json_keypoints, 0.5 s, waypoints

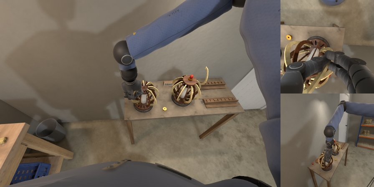R 570 113 245, 18 -1 -98, -18 98 -4, 0, tips 0 -7 175, 15 3 176, -15 10 178. Base. Head 8 53. Camera 132 8 865, 60 8 -80, 14 -99 0
{"arm": {"points": [547.6, 114.1, 362.8, 571.5, 103.2, 245.2, 567.8, 122.9, 244.4], "thumb": [0.0, -7.4, 175.4], "index": [15.2, 3.1, 175.8], "middle": [-15.2, 9.7, 177.8]}, "base": [0.0, 0.0, 0.000], "head": [0.136, 0.921]}

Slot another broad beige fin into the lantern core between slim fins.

{"arm": {"points": [546.4, 111.6, 317.6, 575.2, 98.8, 201.4, 571.4, 118.4, 200.0], "thumb": [0.0, 2.1, 171.8], "index": [15.2, -2.2, 173.5], "middle": [-15.2, -5.3, 170.8]}}
